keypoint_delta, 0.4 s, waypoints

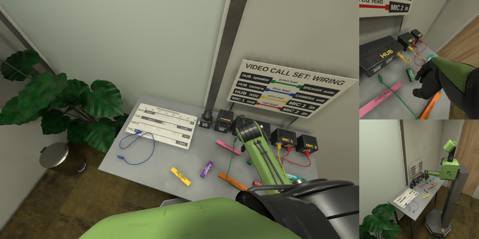R 318 675 258, -14 99 5, 98 15 -13, 24, tips 15 27 125, 24 66 125, 6 66 125, -10 41 66. Base. Head -9 57. Camera 812, 0 84 54, 100 0 0

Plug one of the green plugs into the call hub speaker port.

R499547500506500499497499500i500500500m500500500r500500500 E501500
